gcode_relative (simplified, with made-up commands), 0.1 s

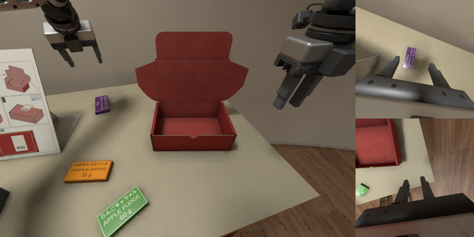R 327 -288 204, 1 0 -100, 0 -100 0, 30. L 658 212 203, 45 12 -88, 25 -97 0, 76. Base. Head -10 42. Camera 123 -14 377, 73 -13 -67, -17 -99 0

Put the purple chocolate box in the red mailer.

T2 G91 G1 X3.7 Y3.5 Z-23.6
